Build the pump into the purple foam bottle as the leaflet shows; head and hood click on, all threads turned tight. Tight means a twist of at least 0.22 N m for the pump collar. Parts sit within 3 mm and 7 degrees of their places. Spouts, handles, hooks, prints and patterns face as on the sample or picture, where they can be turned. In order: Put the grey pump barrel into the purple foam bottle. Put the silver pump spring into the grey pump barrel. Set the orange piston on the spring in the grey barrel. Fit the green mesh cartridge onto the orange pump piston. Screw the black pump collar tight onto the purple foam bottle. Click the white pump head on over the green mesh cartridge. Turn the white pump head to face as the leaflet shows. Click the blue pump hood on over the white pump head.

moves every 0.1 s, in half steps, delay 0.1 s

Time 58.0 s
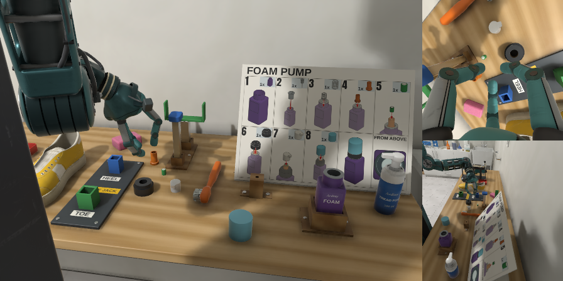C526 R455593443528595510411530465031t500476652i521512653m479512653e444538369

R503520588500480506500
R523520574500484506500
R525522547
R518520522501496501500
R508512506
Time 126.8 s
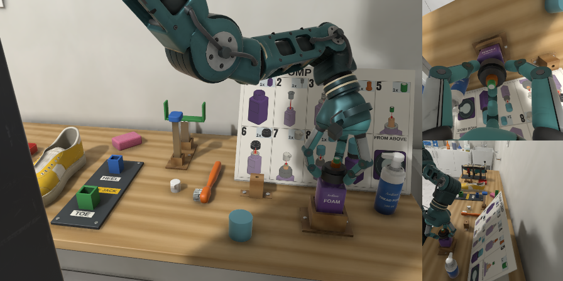C526 R558587400500600500438500579048t500466652i528516652m473515652e495522378

R500500497501390499500
R500500497501388499500
R499500499501392499500t500501501i498499500m501500501
R501500499500416497500t500503500
R501500499500444497500t500499500i499499500
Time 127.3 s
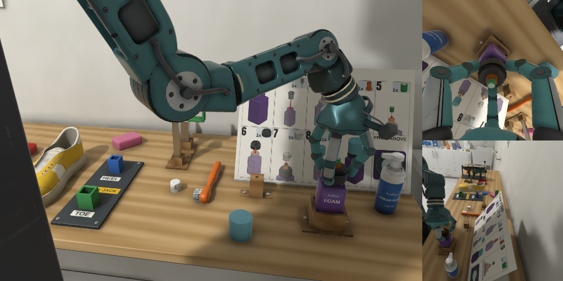C526 R558586400500600500400500492048t500467652i528516652m473515652e484532367

R500500500500470500500t500505498i492495497m508495497
Rt500511496i485491494m515491493
Rt500515495i481489492m519489491
hold
R500500500500504500500m517490492
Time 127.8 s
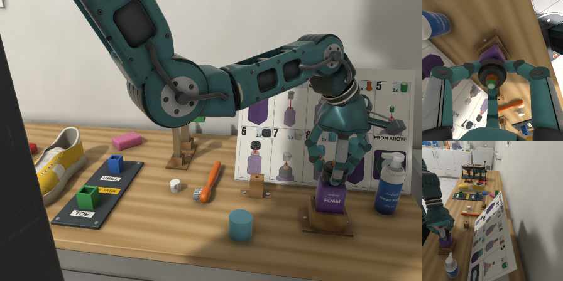C526 R558587400500600500404500473042t500469651i525515652m476514652e483533364

R500500500500520500500
R500500500500540500500
R499500501499570501500
R499500501499596501500
R500500500500610500500
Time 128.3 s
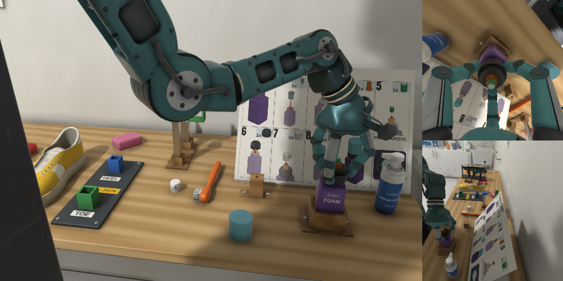C526 R558587400500600500401500511042t500469651i525515652m476514652e484532367

R500500500500612500500
R501500501500612500500
R501500501500612500500
R501500501500612500500
R501500501500606500500t500510497i486492495m513493495
